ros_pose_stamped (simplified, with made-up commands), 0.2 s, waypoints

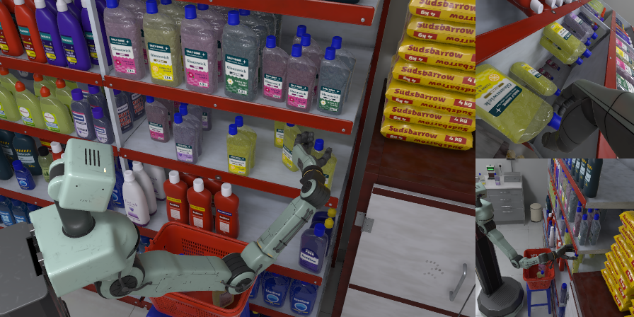R 852 189 1265, 93 36 -3, -36 93 0, 52, tips 20 21 149, 28 92 150, 6 92 150, -16 92 146. Base. Camera -6 -753 2247, 38 67 -64, 87 -50 0
pose: {position: {x: 0.8518, y: 0.1892, z: 1.2654}, orientation: {x: -0.133, y: 0.705, z: 0.128, w: 0.685}}
gripper: {position: 0.0520}
thumb: {thumb_x: 0.0198, thumb_y: 0.0208, thumb_z: 0.1488}
index: {index_x: 0.0275, index_y: 0.0916, index_z: 0.1497}
middle: {middle_x: 0.0056, middle_y: 0.0923, middle_z: 0.1496}
ring: {ring_x: -0.0159, ring_y: 0.0919, ring_z: 0.1456}
base: {forward: 0.0000, left: 0.0000, turn_left: 0.000}

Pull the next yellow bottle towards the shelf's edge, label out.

pose: {position: {x: 0.8490, y: 0.1882, z: 1.2664}, orientation: {x: -0.132, y: 0.707, z: 0.126, w: 0.683}}
gripper: {position: 0.0518}
thumb: {thumb_x: 0.0201, thumb_y: 0.0212, thumb_z: 0.1484}
index: {index_x: 0.0275, index_y: 0.0919, index_z: 0.1499}
middle: {middle_x: 0.0056, middle_y: 0.0922, middle_z: 0.1496}
ring: {ring_x: -0.0158, ring_y: 0.0911, ring_z: 0.1455}
base: {forward: 0.0002, left: 0.0000, turn_left: 0.000}
